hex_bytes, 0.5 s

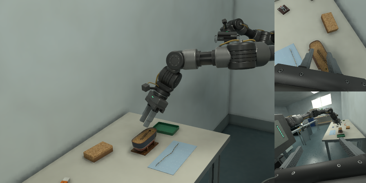R 496 428 1867, -26 7 -96, -97 0 26, 110. L -1 592 1202, -53 84 -16, -29 0 96, 39. Camera 1571, -2 36 93, 100 5 0

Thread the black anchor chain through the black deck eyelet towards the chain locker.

8008008008008008000008787FB6527FB809803741
